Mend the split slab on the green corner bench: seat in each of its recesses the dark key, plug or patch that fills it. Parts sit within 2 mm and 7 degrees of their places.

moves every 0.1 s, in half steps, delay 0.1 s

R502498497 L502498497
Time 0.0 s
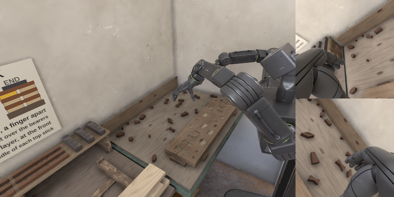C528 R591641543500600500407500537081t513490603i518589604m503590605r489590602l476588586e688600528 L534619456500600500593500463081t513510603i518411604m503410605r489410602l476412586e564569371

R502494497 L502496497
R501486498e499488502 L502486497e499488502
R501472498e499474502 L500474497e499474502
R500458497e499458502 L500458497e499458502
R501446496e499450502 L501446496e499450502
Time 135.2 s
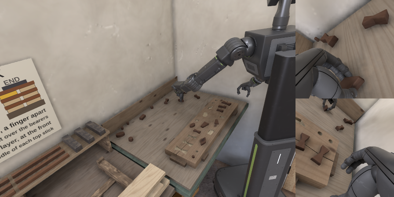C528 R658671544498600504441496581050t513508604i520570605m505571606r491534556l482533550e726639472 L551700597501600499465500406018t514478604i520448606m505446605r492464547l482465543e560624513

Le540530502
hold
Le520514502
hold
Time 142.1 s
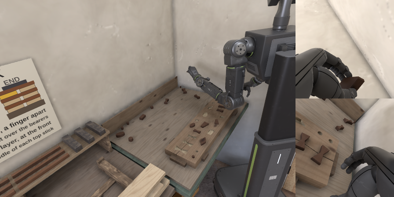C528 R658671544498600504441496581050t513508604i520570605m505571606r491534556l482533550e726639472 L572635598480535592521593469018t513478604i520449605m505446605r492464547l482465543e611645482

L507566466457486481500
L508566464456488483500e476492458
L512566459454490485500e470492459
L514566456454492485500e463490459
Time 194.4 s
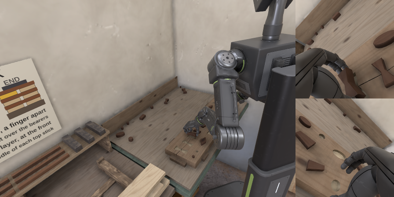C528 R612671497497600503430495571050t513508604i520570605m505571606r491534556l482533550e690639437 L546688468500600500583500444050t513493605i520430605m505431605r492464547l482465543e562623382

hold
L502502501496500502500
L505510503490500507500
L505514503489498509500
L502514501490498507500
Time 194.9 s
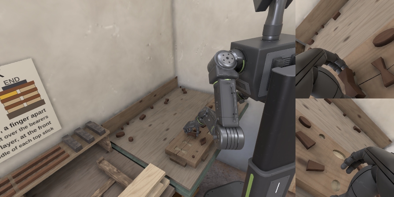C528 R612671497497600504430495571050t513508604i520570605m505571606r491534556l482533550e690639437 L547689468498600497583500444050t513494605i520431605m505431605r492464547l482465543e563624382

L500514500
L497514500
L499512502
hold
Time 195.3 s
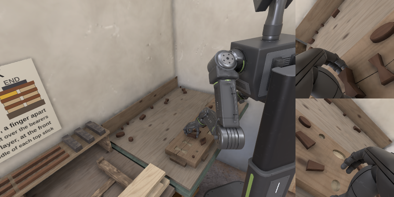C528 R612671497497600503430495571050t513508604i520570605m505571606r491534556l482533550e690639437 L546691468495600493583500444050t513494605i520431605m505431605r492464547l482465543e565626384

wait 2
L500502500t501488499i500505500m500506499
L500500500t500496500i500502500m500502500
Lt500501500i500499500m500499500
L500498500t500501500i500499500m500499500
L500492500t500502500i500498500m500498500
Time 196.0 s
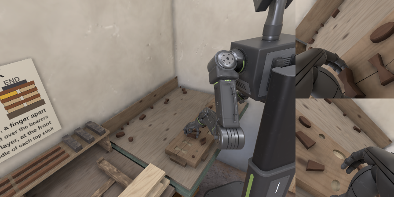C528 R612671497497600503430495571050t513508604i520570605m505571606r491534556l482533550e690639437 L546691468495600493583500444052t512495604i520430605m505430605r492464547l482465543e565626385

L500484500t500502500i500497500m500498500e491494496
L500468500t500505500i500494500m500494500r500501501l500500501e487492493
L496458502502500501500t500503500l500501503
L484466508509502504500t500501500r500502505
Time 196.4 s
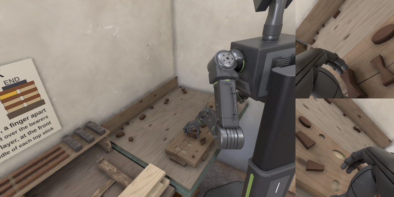C528 R612671497497600503430495571050t513508604i520570605m505571606r491534556l482533550e690639437 L546689468495600493583500444058t512498604i520427605m505427605r492464547l482465543e564625384

L471482516516502509500r500501503l501501505
L460496521522502511500r500501506
L458500521523500512500l500500502
L470500515r500500504l500500501
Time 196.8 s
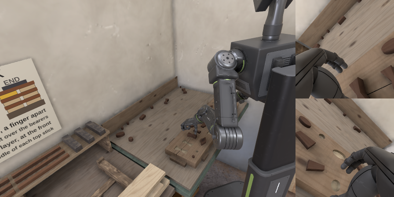C528 R612671497497600503430495571050t513508604i520570605m505571606r491534556l482533550e690639437 L543684469493600499583506444063t512499604i520423605m505423605r492466551l482467547e562624383

L484500508508500506500l500500501
hold
hold
hold
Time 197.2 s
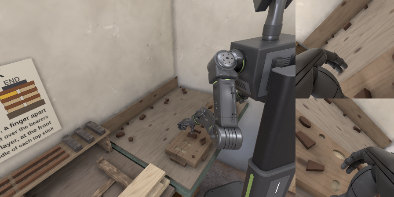C528 R612671497497600503430495571050t513508604i520570605m505571606r491534556l482533550e690639437 L538685472488599508582514445063t512499604i520423605m505423605r492466555l482467549e561624383

Ll500501501
hold
hold
L500500503
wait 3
L500506500
L500510500
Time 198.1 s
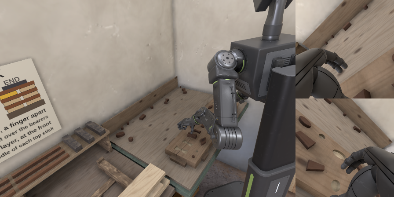C528 R612671497497600503430495571050t513508604i520570605m505571606r491534556l482533550e690639437 L538685473488599508582515445063t512499604i520423605m505423605r492466555l482468550e561624383

L500520500501500498500
L498526499
L500532497500500500500
L498536496
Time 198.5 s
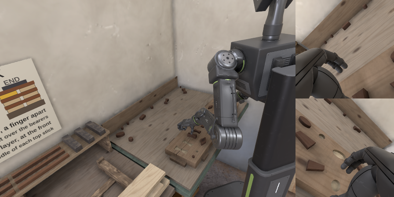C528 R612671497497600504430495571050t513508604i520570605m505571606r491534556l482533550e690639437 L538686473488599508582514445062t514498604i520423605m505423605r492466555l482468550e561624383

L498534496
hold
hold
Lt500503500
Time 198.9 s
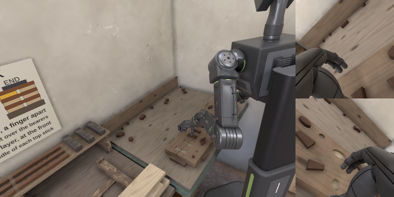C528 R612671497497600504430495571050t513508604i520570605m505571606r491534556l482533550e690639437 L538688472490599508582513445061t512497604i520423605m505423605r492466555l482468550e561625384

L496522499
Lt500504501
R508500506 L477522501t500498501i500501500m500502500
R529500511 L445522505502502504500t501487500i500507500m500506500r500500499l501500499e464502509
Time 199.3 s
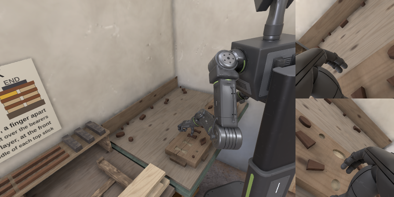C528 R612671497497600504430495571050t513508604i520570605m505571606r491534556l482533550e690639437 L538688472490599507582512444061t512497604i520423605m505423605r492466555l482468550e561625384

R553500518 L410522509500502503500t502469496i499515500m500514499r500500497l501500498e435498515
R573500522 L377522513500504503500t502446486i498524497m499522495e413492522
R581500528 L359522515499504502500t502436475i498526494m499525492l501500498e408486525
R587500530 L354516519499504502500t497509500i501491500m500492501r500500502l500500501e406480529
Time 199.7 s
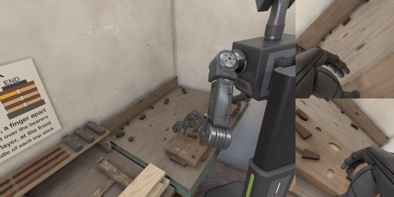C528 R622671499497600504430495571050t513508604i520570605m505571606r491534556l482533550e697638438 L525691473492600506582510443015t516469601i518442604m505441602r492466553l483468549e551624386

R595500529 L365500517498504499500r500500502e405470530
R601500528 L371494516498504499500m501481505e406466536
R602500526 L371494516498504499500r500500501e408462540
R599500527 L370496517497506498500
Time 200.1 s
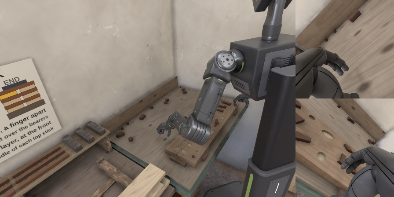C528 R638671504497600503429495571050t513508604i520570605m505571606r491534556l482533550e713631441 L501692476494600505580508441047t513489604i520429605m505429605r492466555l482468550e534620391

R592500526 L368500516495506497500
R586500524 L368500516495504497500
R575500522 L368500516495504497500
R564502517 L368498516498504496500
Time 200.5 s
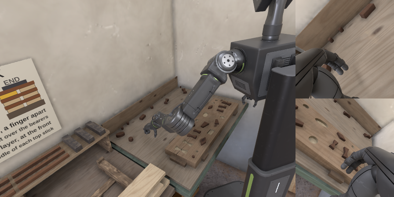C528 R651671508497600503429495571050t513508604i520570605m505571606r491534556l482533550e728620445 L482692479496600503578505438052t513493604i520428605m505429605r492466555l482468550e519613400

R545502513 L371500516498504496500
L372502514498504496500
L384504511497504498500
R503500500 L402506506496502499500
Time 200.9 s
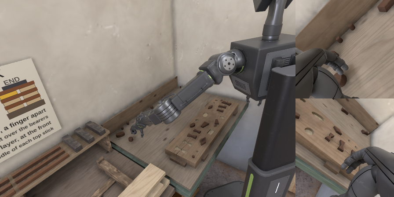C528 R660671511497600503430495571050t513508604i520570605m505571606r491534556l482533550e734612447 L457693482500600501576501436052t513493604i520428605m505429605r492466555l482468550e508606413

L432506506
L463502503
hold
hold
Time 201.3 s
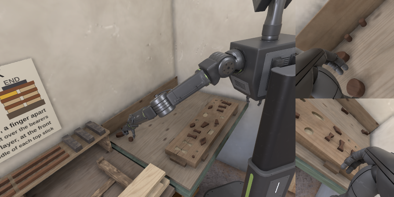C528 R660671511497600503430496571050t513508604i520570605m505571606r491534556l482533550e734612447 L446694483500600500576500435052t513493604i520428605m505429605r492466555l482468550e504605424

hold
hold
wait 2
L504498498
R503500500
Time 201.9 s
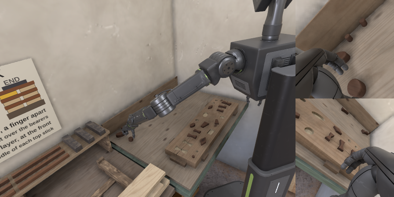C528 R660671511497600503430496571050t513508604i520570605m505571606r491534556l482533550e734612447 L446694483500600500576500435052t513493604i520428605m505429605r492466555l482468550e504605425

hold
hold
hold
L502516497t500493500i500506500m500505500
L501534496503502500500
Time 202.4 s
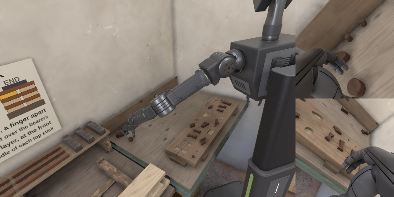C528 R660671511497600503430495571050t513508604i520570605m505571606r491534556l482533550e734612447 L446694483500600500576500435052t513493604i520428605m505429605r492466555l482468550e504605424

L501536496i500506500m500505500
L500524497t500495500i500505500m500505500
Li500505500m500505500
R503500500 L501504498t500497500m500505500
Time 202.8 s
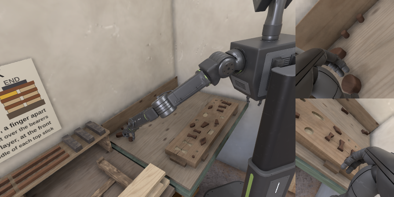C528 R660671511497600503430495571050t513508604i520570605m505571606r491534556l482533550e734612447 L446699482500600501576500435040t513487604i520434605m505434605r492466555l482468550e506609428

Lt499497500i500504500m500505500
Lt499497500i500504500m500505500
Lt500497500i500504500m500505500
Lt500497500i500504500m500505500
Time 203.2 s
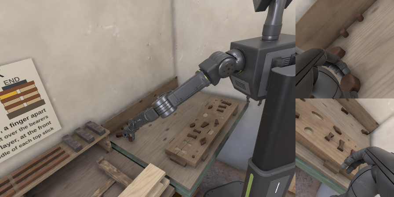C528 R660671511497600503430495571050t513508604i520570605m505571606r491534556l482533550e735612447 L446700482500600501576500435030t513483604i520440605m505440605r492466555l482468550e506609428

Lt500501500i500504500m500499500
Lt500498500i500499500m500501500
L506480499t501493499i500501500m500503499r500500499
L510450500500502500500t501488498i499503499m500506498r500500497l500500498
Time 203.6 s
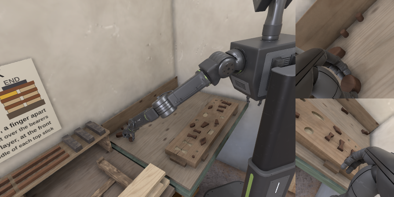C528 R660671511497600503430496571050t513508604i520570605m505571606r491534556l482533550e735612447 L446700482500600501576500435029t512483604i520442605m505442605r492466555l482468550e506609428

L532424503500508500500t501491498i499503499m500504498l501500498
L565412509500514500500t500491498i499505499m500506498
L599422517500518500500t500490498r500500498l501500498
L621442523500522500500t500489498i500506499m500507498r500500498
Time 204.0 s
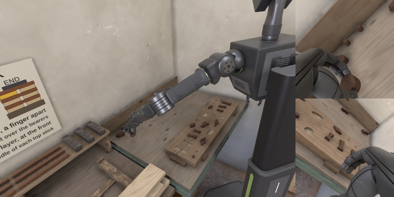C528 R660671511497600503430496571050t513508604i520570605m505571606r491534556l482533550e735612447 L452688483500600500573501431026t513481604i520442605m506442605r492466552l483468548e503600420

L635464525501524498500r500500498l500500498
L639482526501526498500t501488498r500500498l500500498e506486467
L639492526500526497500i499505499r499500498
L639498526500526497500
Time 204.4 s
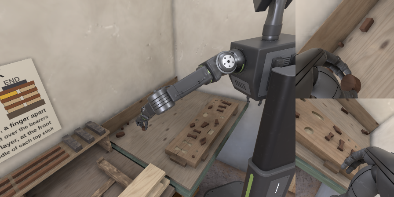C528 R660671511497600503430496571050t513508604i520570605m505571606r491534556l482533550e735612447 L474682487499600501563501422026t513481604i520443605m506443605r492466550l483467545e502593411

L639498526501526498500r500499498l500499499
L639500523501526498500
L639500523500524500500
L639500523500524500500
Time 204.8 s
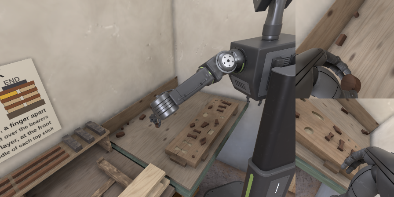C528 R660671511497600503430496571050t513508604i520570605m505571606r491534556l482533550e734612447 L494682491500600500552501414026t513481604i520443605m506443605r492466548l482467544e505597408

L637500524500524500500r499499499l500499499
L637498524501526498500e524550507
L636498526500526497500e527552514
L637500524500526497500e532558518
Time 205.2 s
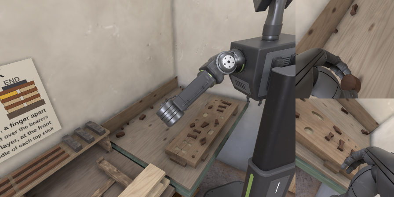C528 R660671511497600503430495571050t513508604i520570605m505571606r491534556l482533550e734612447 L520682496499600500537501407026t513481604i520443605m506443605r491465547l482466543e510606407

L636500526501524498500e539564521
L637500524501524498500e544568524
L637498524501526498500e549568528
L636498523498526499500e556566532
